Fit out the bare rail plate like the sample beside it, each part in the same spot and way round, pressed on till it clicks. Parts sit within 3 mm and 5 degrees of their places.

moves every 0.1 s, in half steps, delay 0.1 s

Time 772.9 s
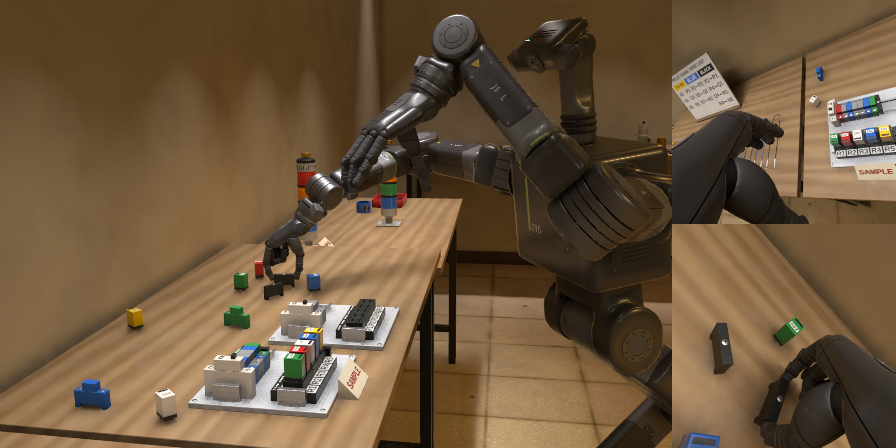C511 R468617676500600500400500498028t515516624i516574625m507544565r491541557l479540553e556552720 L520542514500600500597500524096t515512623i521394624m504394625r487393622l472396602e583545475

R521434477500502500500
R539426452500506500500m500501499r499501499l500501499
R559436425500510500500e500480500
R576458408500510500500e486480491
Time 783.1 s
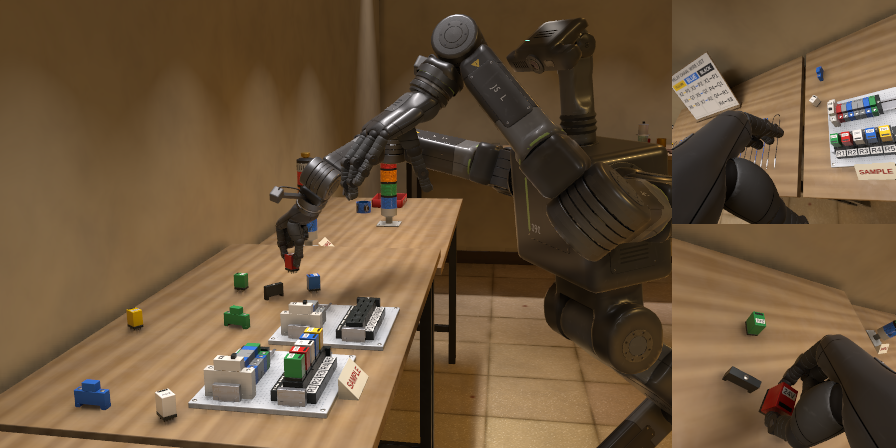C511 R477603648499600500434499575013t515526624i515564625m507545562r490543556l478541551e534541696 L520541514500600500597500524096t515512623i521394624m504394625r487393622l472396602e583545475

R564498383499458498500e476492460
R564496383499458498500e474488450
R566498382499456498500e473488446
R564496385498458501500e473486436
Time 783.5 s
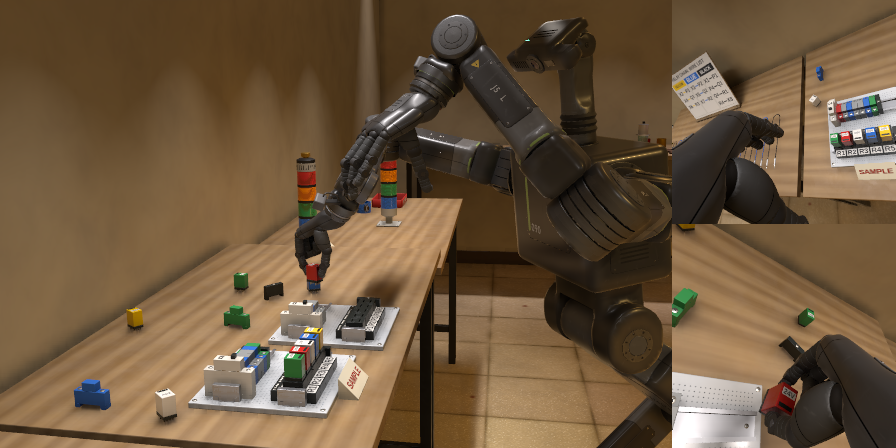C511 R490603623499600500414499552013t515526624i515564625m507545562r490543556l478541551e528538686 L520541513500600500597500524096t515512623i521394624m504394625r487393622l472396602e583544475

R564502385497458499500e472496434
R561496386498460501500e475490424
R559498393500468500500
R553498406500478500500
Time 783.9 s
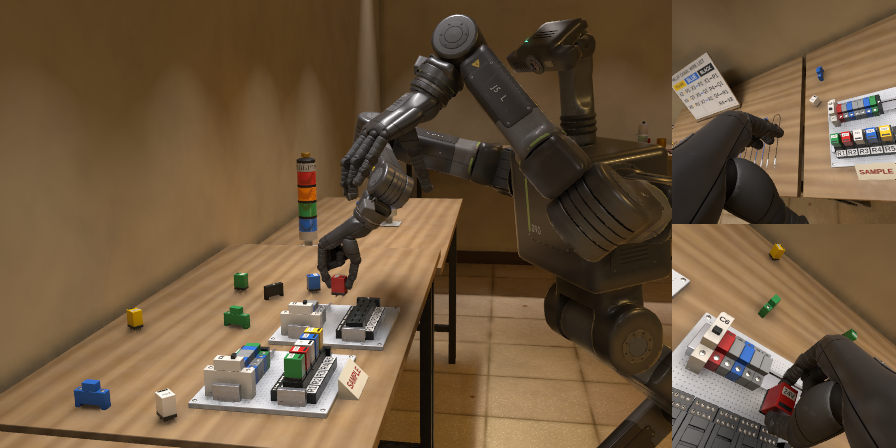C511 R504603600499600500403499526013t515526624i515564625m507545562r490543556l478541551e523536670 L520542513500600500597500524096t515512623i521394624m504394625r487393622l472396602e582545475

R542498426499488498500
R530498450
R514498475
R506498493498500501500
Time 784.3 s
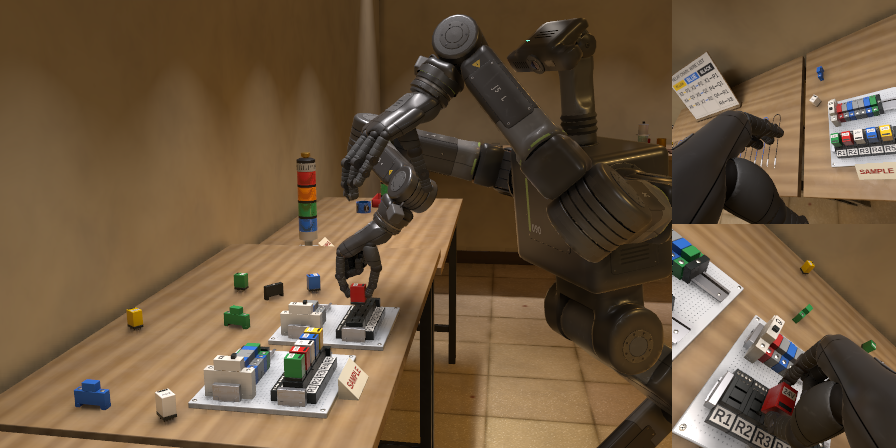C511 R510603587500600500402500521013t515526624i515564625m507545562r490543556l478541551e521537658 L520542513500600500597500524096t515512623i521394624m504394625r487393622l472396602e583545475

hold
hold
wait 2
R500498504
hold
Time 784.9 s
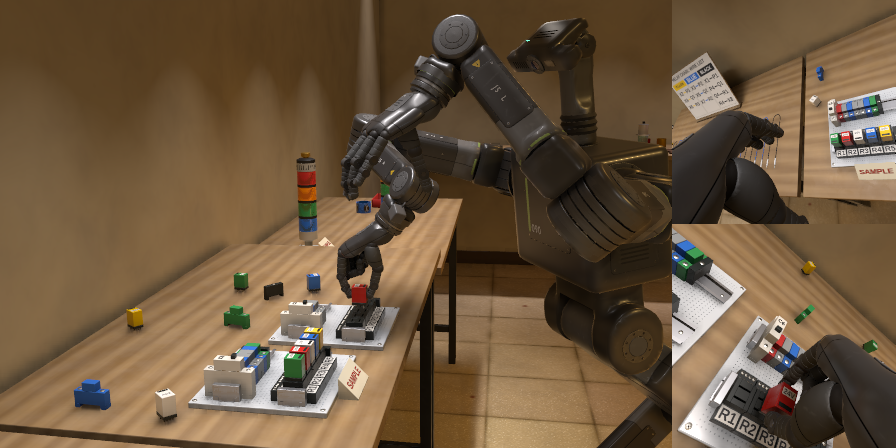C511 R510603588500600499402500521013t515526624i515564625m507545562r490543556l478541551e521537658 L520542513500600500597500524096t515512623i521394624m504394625r487393622l472396602e583545475

R500498504
hold
hold
hold
R500508500
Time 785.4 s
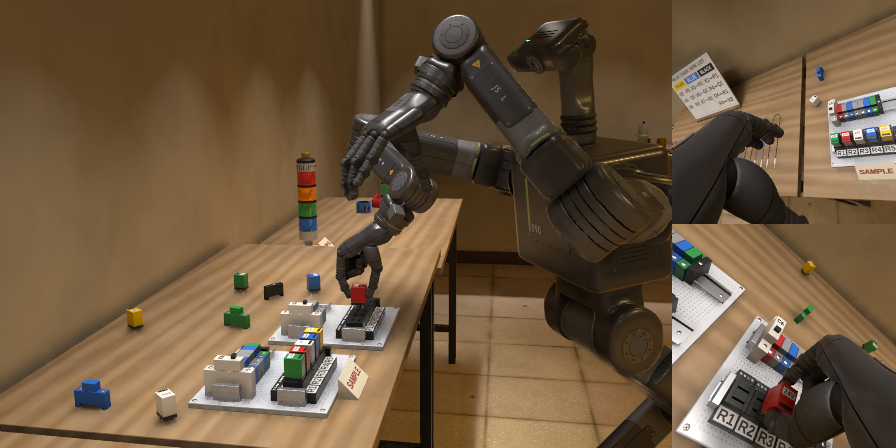C511 R510603588500600499402500521013t515526624i515564625m507545562r490543556l478541551e521537659 L520542513500600500597500524096t515512623i521394624m504394625r487393622l472396602e583545475

R500516500502502499500e498502490
R500520500
R500514500
R503512501
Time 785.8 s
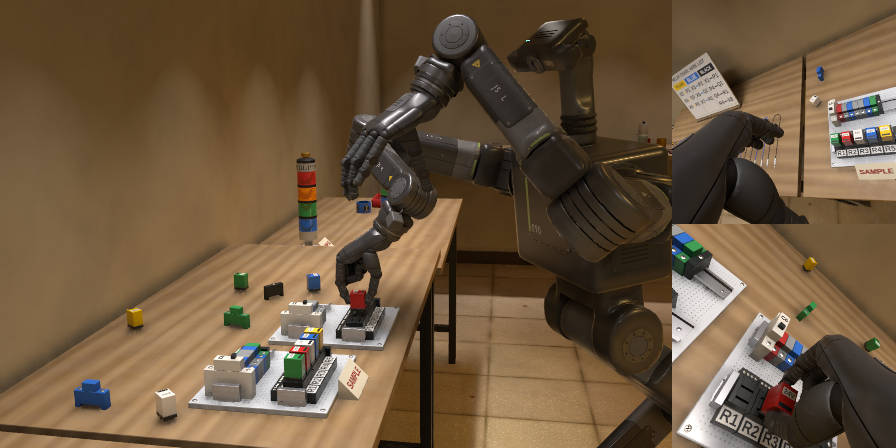C511 R509607588500600500402500522013t515526624i515564625m507545562r490543556l478541551e521538657 L520542513500600500597500524096t515512623i521394624m504394625r487393622l472396602e583545475

R501508502
R501504502
hold
hold
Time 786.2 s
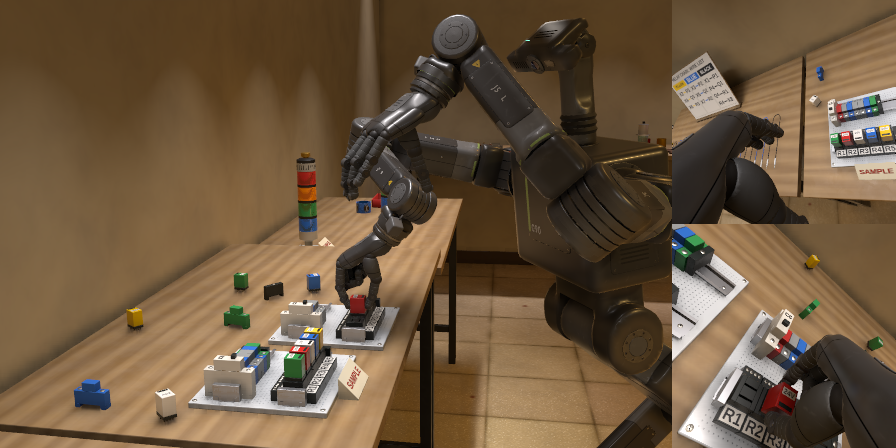C511 R509608588500600500402500522013t515526624i515564625m507545562r490543556l478541551e520539657 L520542513500600500597500524096t515512623i521394624m504394625r487393622l472396602e583545475

Rt501511498i502489497
Rt500504499i500496499
Rt500499500i500501500
Rt500499500i500501500
Rt500499500i500502500
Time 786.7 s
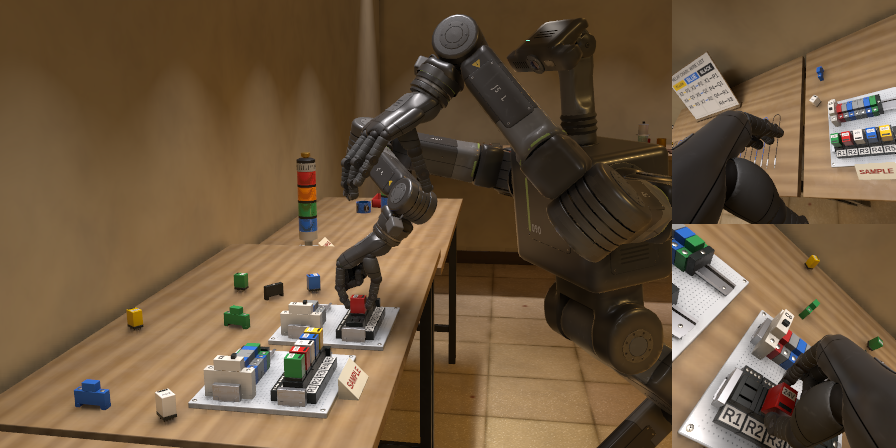C511 R509608588500600500402500522016t515524624i515565625m507545562r490543556l478541551e520539657 L520542513500600500597500524096t515512623i521394624m504394625r487393622l472396602e583545475

Rt500498500i500502500
Rt500495500i500507500m500499502r500499501l500499501
Rt500490500i500512500m500499506r500499502l500499504
Rt500493500r500498506l500499503
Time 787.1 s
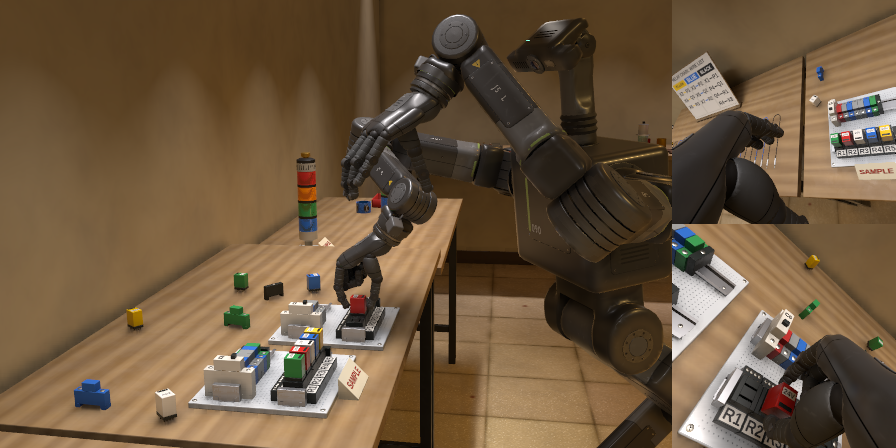C511 R509608588500600500402500522025t515519624i515573626m507544565r490542557l478541553e520539657 L520542513500600500597500524096t515512623i521394624m504394625r487393622l472396602e583545475

Rm499500506r500499504l501499506
Rm499500506r500497504
Rr500498504l501499504
R501494502m500500503
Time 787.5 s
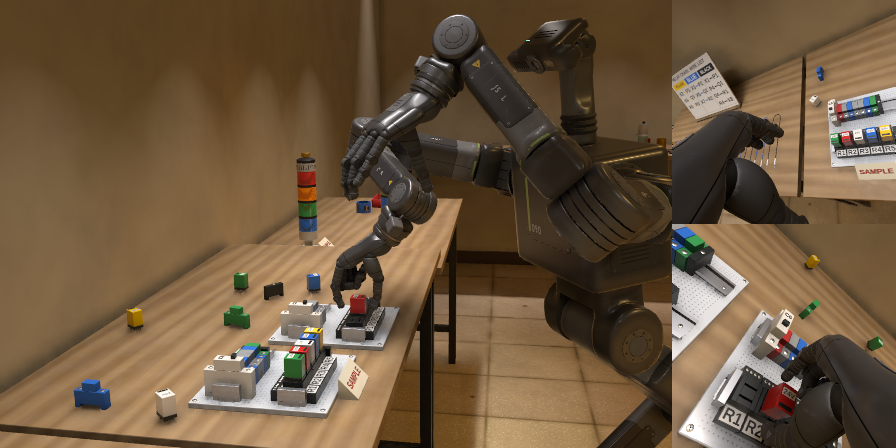C511 R509608588500600500402500522031t515515624i515579625m506544573r490539563l479539559e520539657 L520542513500600500597500524096t515512623i521394624m504394625r487393622l472396602e583545475

R503478503
R501460502r500501501
R489442494r500501501
R474436484r500501501
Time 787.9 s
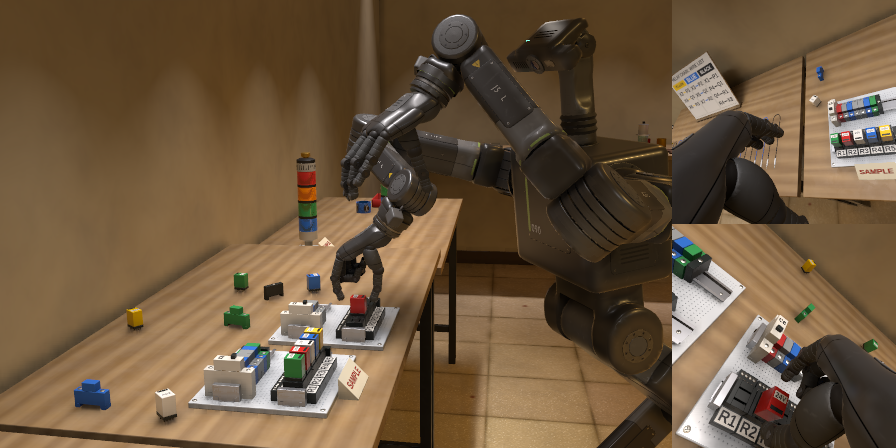C511 R509602587500600500402500522031t515515624i515579625m506544574r490540565l479539559e521536658 L520542513500600500597500524096t515512623i521394624m504394625r487393622l472396602e583545475

R448452467e505476479
R428478453
R419494446
R419498446
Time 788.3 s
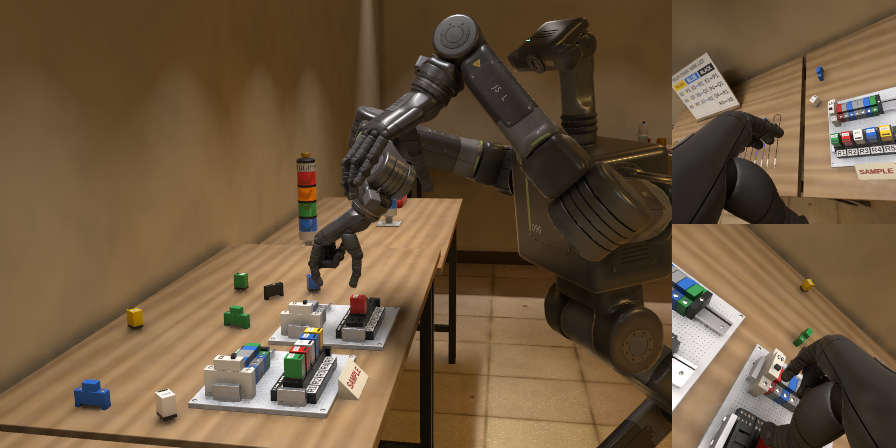C511 R495595578500600501402500522031t515515624i515579625m506544574r490540566l479539559e521534651 L520542513500600500597500524096t515512623i521394624m504394625r487393622l472396602e583545475

R431500454
R446500467
R469498482
hold
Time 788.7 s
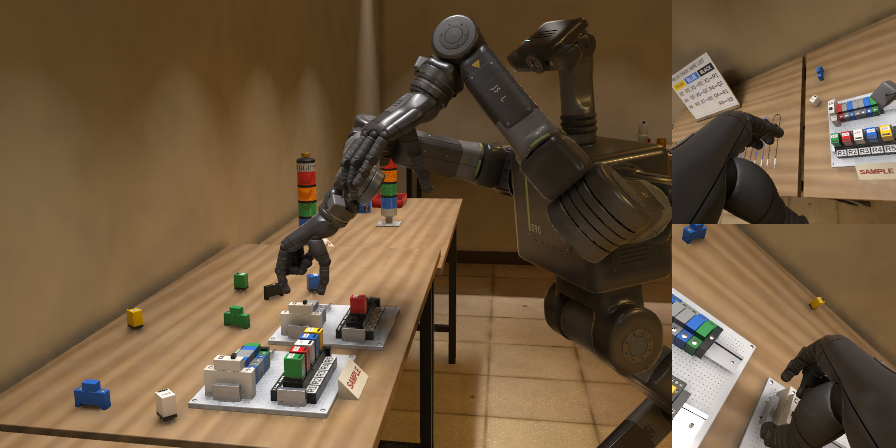C511 R484595570501600501402500522031t515515624i515579625m506544574r490540566l479539559e521537643 L520542513500600500597500524096t515512623i521394624m504394625r487393622l472396602e583545475

hold
hold
B502502500
B509506500
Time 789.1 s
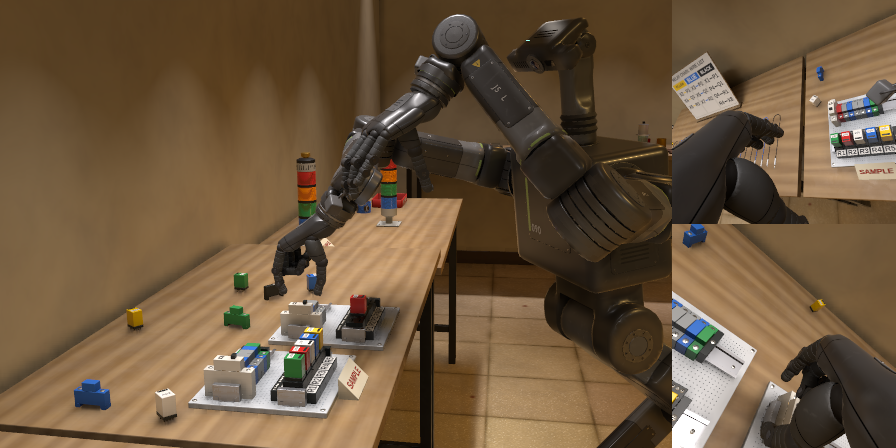C511 R483595570500600500402500522031t515515624i515579625m506544574r490540566l479539559e521537642 L520541513500600500597500524096t515512623i521394624m504394625r487393622l472396602e582545474

B519512500
R497502497500500500500 B529519501
B538526501
B545530501
